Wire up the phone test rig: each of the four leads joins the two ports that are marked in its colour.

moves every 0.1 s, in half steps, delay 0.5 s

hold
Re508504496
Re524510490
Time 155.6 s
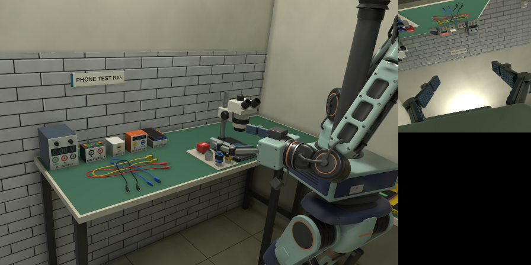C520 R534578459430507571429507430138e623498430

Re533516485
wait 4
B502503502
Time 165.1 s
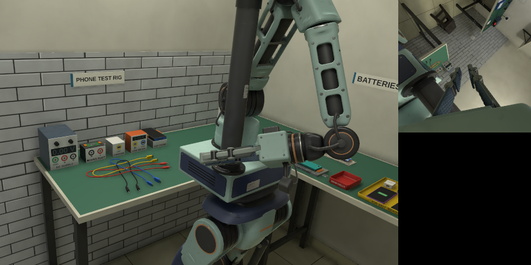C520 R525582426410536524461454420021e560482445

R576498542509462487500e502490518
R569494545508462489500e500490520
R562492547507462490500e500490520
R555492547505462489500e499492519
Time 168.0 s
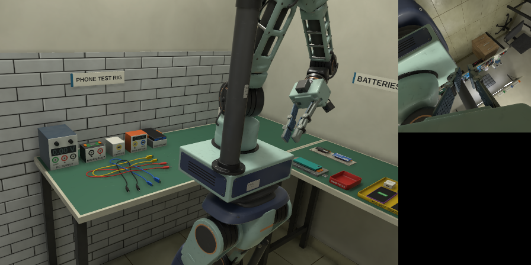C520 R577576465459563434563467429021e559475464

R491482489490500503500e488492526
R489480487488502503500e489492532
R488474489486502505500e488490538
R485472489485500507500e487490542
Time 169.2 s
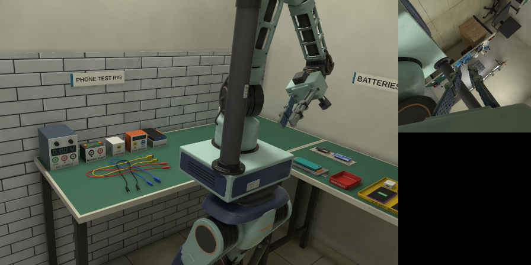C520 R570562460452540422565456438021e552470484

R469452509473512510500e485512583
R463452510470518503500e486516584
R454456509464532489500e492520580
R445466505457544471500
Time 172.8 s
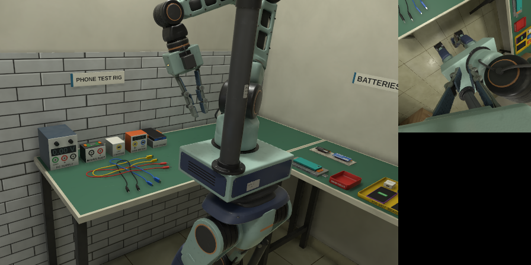C520 R510571491540591494586465538021e558482532

R513470547499560477500e486478438
R514466539498556479500e479480443
R513464537497552480500e474482447
R511466533497550483500e470486453
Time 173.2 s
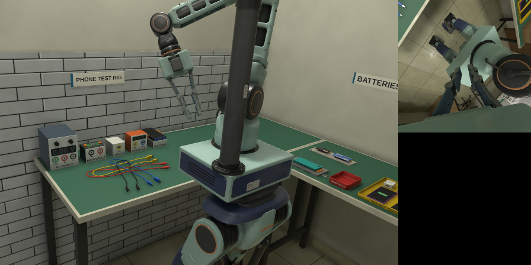C520 R508574500541585467591458507021e558477521

R509468531496548485500e468488459
R511468533496546485500e463490466
R509468531497542488500e462492470
R507470527497538490500e464494474
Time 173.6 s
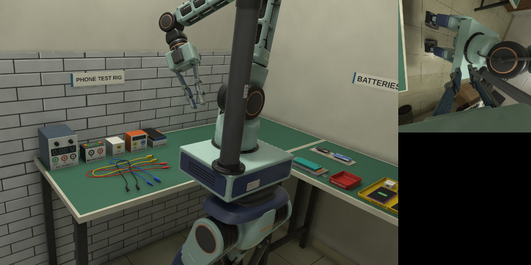C520 R510567510535577447577444470021e554472509

R507472527499536492500e465496477
R508476526497532493500e466498483
R508476523497530493500e466498485
R508478520499528494500e469498488
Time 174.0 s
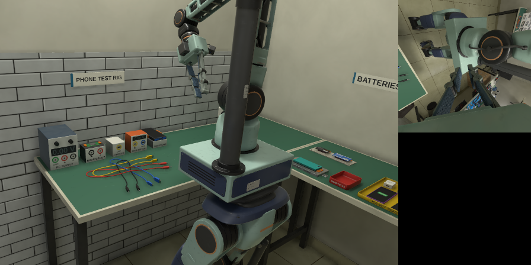C520 R512559517522573435556436448021e548470501

R507482517499524494500e474500491
R506484516500520497500e479502495
R505486514500518497500e481502496
R505488511500514497500e482500497
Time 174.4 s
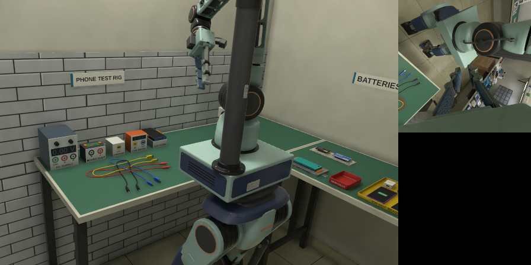C520 R514554523507571430538433436021e540470497

R504490508500510497500e486500499
R504492508498508499500e490502500
R502496504500506500500e494502501
R500498503e498500499
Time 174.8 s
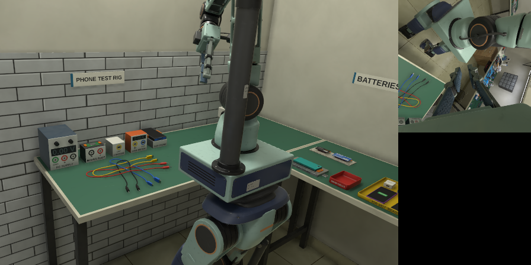C520 R515550527497570429525432431021e535470496

hold
R500500500
hold
hold
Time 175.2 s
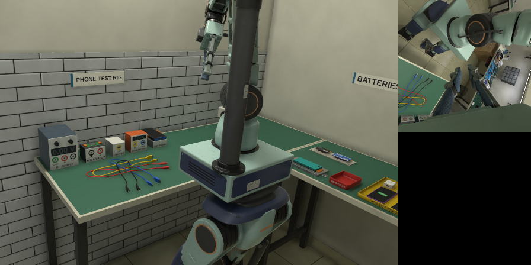C520 R516548528493570429519431430021e533470496

hold
R499502504502500497500
R497504510506498492500
R496508519511496485500
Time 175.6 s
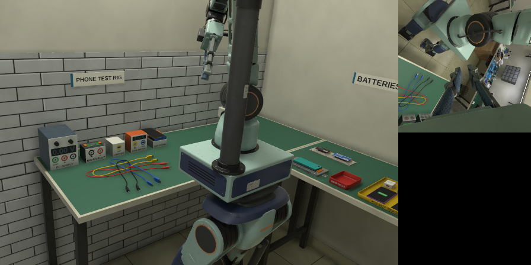C520 R516548528493570429519431430022e533470496

R493512530515496479500
R489514539522496474500e453508493
R486516547525494469500e450510494
R483518554530490465500e436516493
R478520565532488462500e423522494
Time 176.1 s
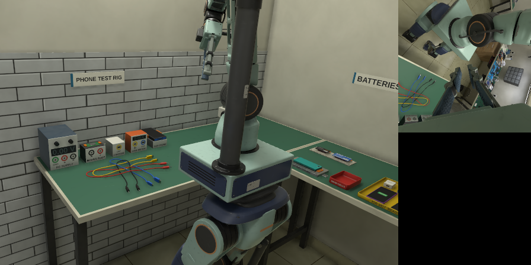C520 R515549531498574432516433427021e529470495

R469522574534486460500e417530499
R464524580536486460500e414536502
R455530586539482459500e410544504
R444538591538478461500e410554509
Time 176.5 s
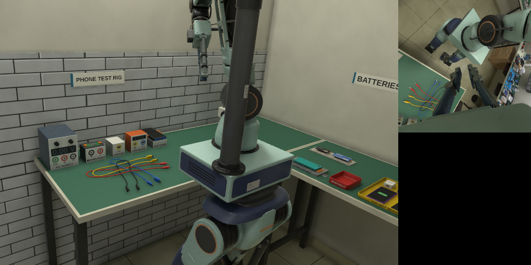C520 R513553541520583447506446416021e517473494

R433548592537474463500e411564514
R426558592535472466500e414570517
R422570584531472471500e419574520
R418588579528470475500e425582525
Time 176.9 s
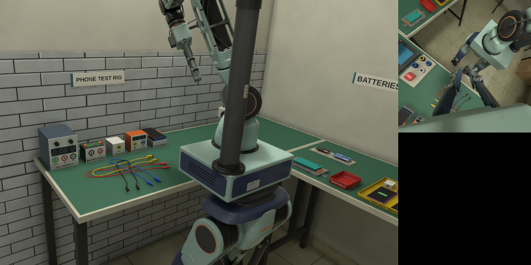C520 R505558558550582474502468405022e497481495

R415604574521468481500e434586526
R419616565518468486500e441588527
R424626554514470491500e451586527
R432628540509472494500e461582526
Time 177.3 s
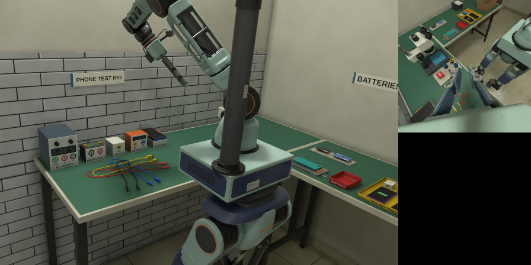C520 R490571577573568505516490402021e477497500

R440630528504474498500e470578525
R449630520502476501500e476574522
R459620512500480503500e483566520
R468610504499484504500e488558521
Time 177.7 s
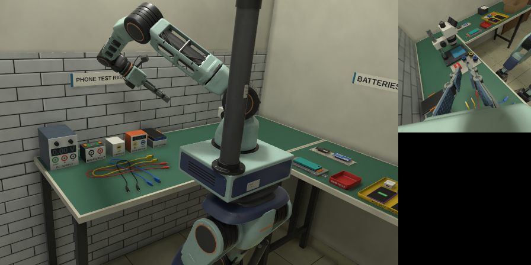C520 R472596592577556530536499407021e464518507

R474594498498488506500e491548516
R481576496496490505500e495538511
R487558498498492503500e499526509
R491538499
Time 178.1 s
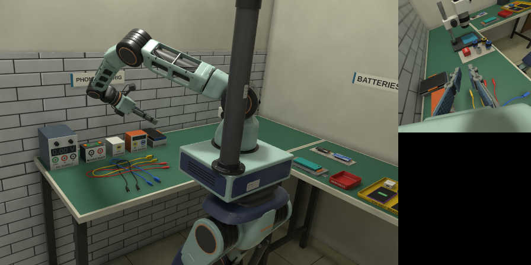C520 R461624596572554543551500414021e458536513

R496518499498498503500
hold
hold
hold
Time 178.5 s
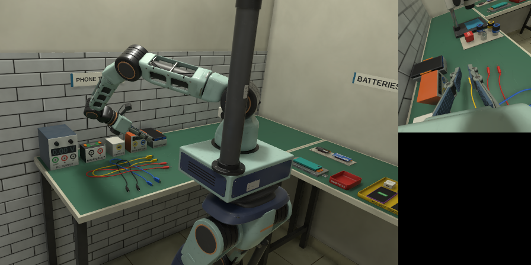C520 R457641596568556547557500418022e457545516

R510530497502496501500
R515558496503492500500
R514566498501494498500
R506558499
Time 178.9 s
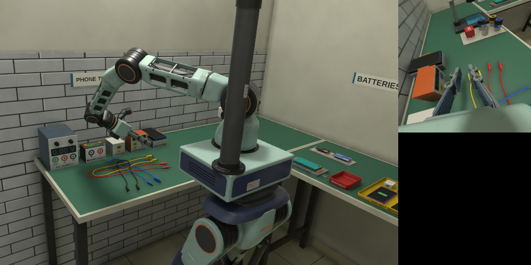C520 R456644596567558547558500419021e457546516

R503544500
R501530498
R500516500
hold
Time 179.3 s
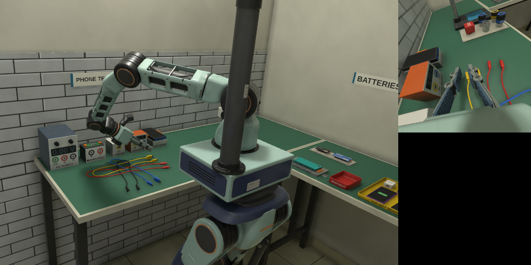C520 R458654595565557550561500421021e456552515

R500502500
hold
hold
R500504500500500500479
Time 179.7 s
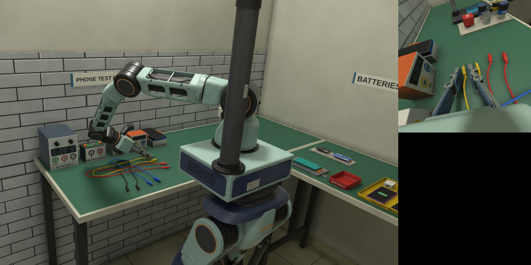C520 R459661595565557550561500421021e456558516

hold
hold
hold
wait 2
R496486499500496497500
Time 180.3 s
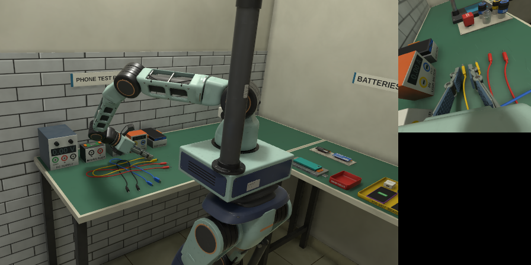C520 R459661595565557550561500421016e456558516

R491458499499492492500
R488442496497488483500
R487452493495482476500
R483468493494478471500
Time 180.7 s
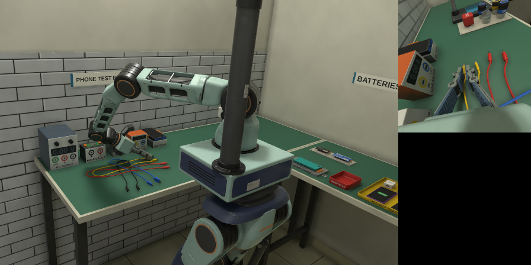C520 R459661595565557550561500421007e456558516

R481478492495478469500
R481486492497478470500
R483490493497478470500
R483490493497478470500
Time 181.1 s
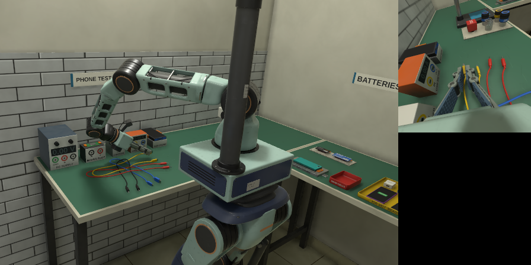C520 R457652595566552554566493426007e455554512

R484492491494478471500
R484492491494478471500
R484492491495478472500
R485492494495478472500
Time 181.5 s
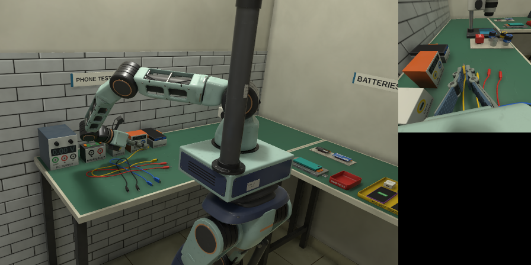C520 R453648593566540564575475438007e453559507

R485492494495478472500
R486492495497478470500
R486492495497476470500
R486494495495476472500e498500476
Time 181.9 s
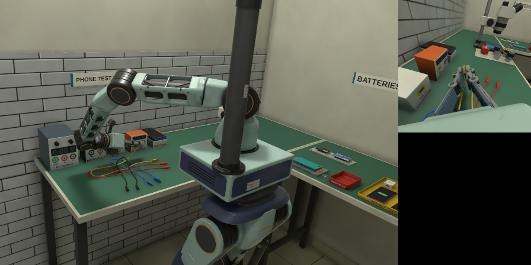C520 R449646591562528573576455453007e452562501

R485494494495478472500
R486494495498478472500
R487494493498478472500
R487496493495478472500
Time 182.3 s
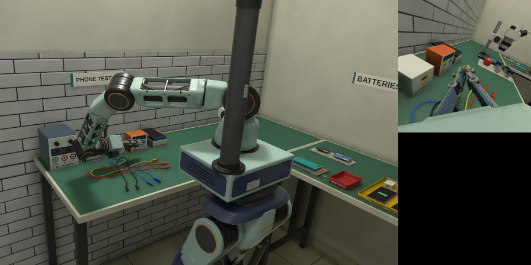C520 R446644590554518582571438467007e452564495

R487496493495478472500
R487498493497478470500
R487498493497478470500
R487500493497478470500
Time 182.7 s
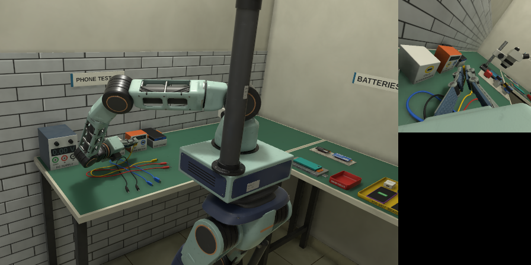C520 R443643589542510590560422481007e451565489

R489500492498480472500
R489502492498478472500
R487502493495478472500
R487502493495478472500
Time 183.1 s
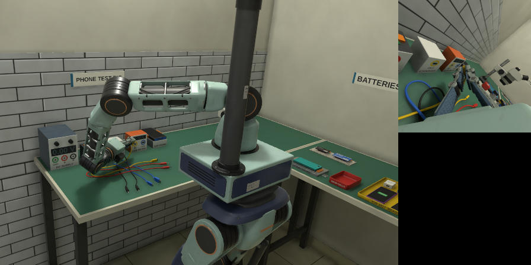C520 R440642588527505596544410492007e452565483

R486504495498480472500
R487504498499482474500
R487504501498484479500
R488504503499488484500
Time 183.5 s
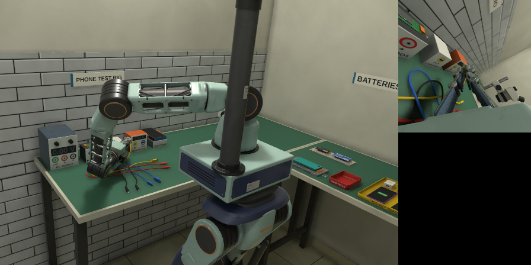C520 R438642586512503599523403500007e452565477

R488506506498492489500
R491506506499496494500
hold
R499502502
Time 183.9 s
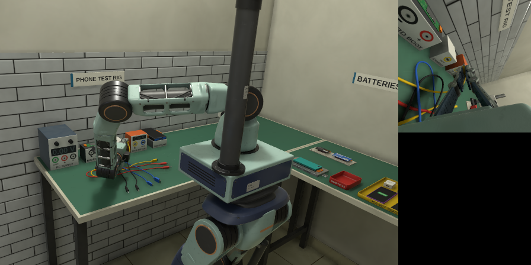C520 R435643585497504600503400504007e453565472

hold
hold
hold
hold
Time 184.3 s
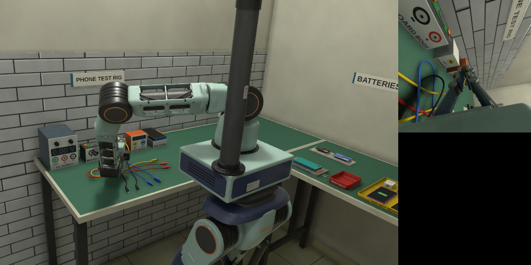C520 R433644586493505600496400505007e453566473

hold
R499528502
R496554505499498502500
R493550510
R488530513
R489512512497500500500
R492504511
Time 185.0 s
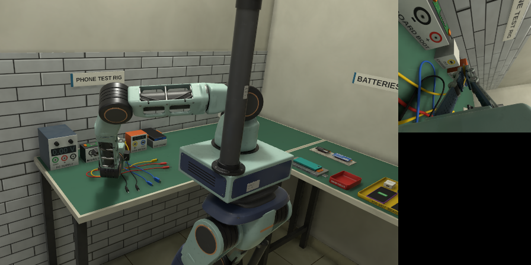C520 R432645587493505600496400505007e453568473

R493498507
R494498508502498501500
R494498508503498500500
R494500508
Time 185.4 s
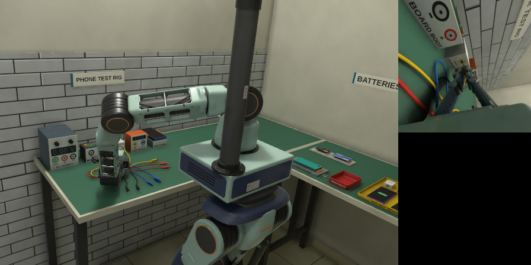C520 R431654589492505600497400505007e453575477

hold
R496496505
hold
hold
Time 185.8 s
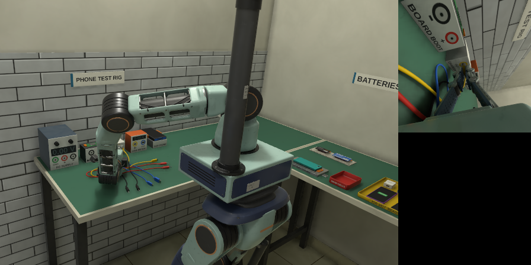C520 R429654591491506599497400506007e453575478

hold
R493496507503498500500
R489496512
R488496513503498500500
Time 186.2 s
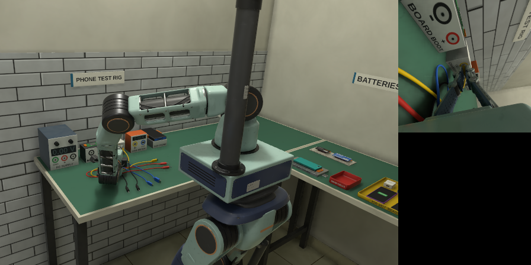C520 R429654591492506599496400506007e453575479

R488496513503498500500
R488494513
hold
hold
hold
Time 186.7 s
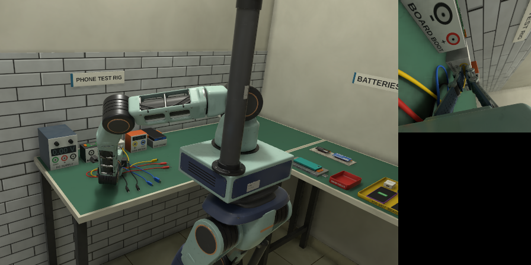C520 R429654592492505600495400505007e453576479

R489494512502498504500
R488494513499498504500
R487494511499496504500
R487494511498496506500
R489494512
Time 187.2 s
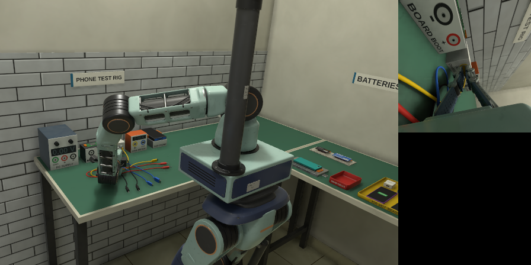C520 R428654592492505600495400505007e453576480

hold
R489494512502498501500
R491494513504498498500
R491494513506496495500
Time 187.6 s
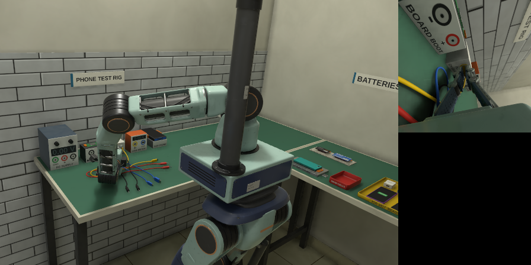C520 R428654592491506599498400506007e453576480

R489494512509496494500
R489494512508498496500
R489494512
R489494512503496502500
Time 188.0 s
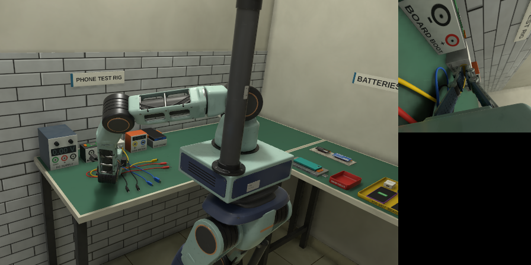C520 R428654592492506599497400506007e453576480

R490494510502496504500
R490494510500498503500
hold
hold
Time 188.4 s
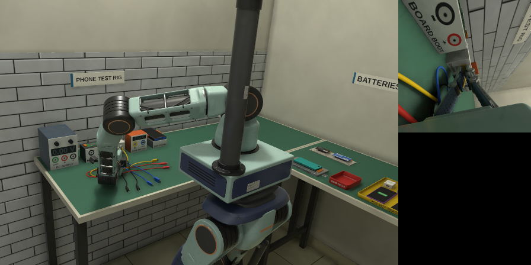C520 R428654592492504600493400504007e453577480

R486494517503496502500
R483492520
R482492522
R483492520
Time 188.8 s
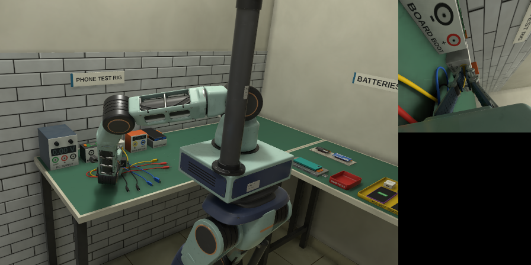C520 R428654592492505600495400505007e453577480

R489496512503498500500
R496498502501500498500
R500500500
R502500497
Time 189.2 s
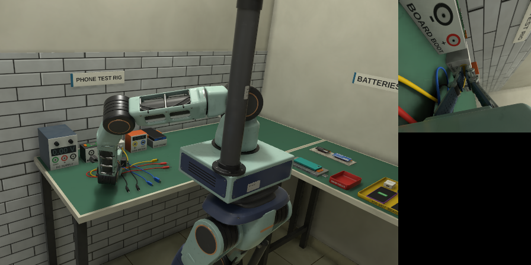C520 R428654592492505600496400505007e453577480

R502502497500500500500
hold
hold
hold
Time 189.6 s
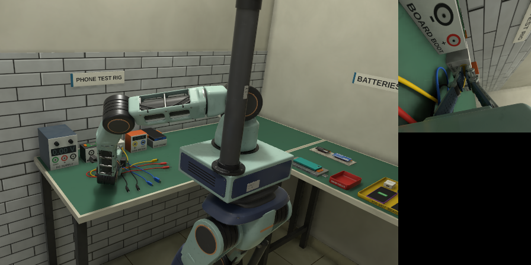C520 R428654592492505600495400504007e453577480

R502502497500500500514
hold
hold
hold
